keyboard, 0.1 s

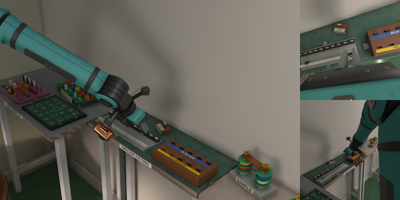R -19 679 1100, 42 82 40, 66 2 -75, 14. Base. Camera 764, 0 46 89, 100 -1 0

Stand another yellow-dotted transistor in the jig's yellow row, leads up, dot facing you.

> d10 s12 i3 l3 x4
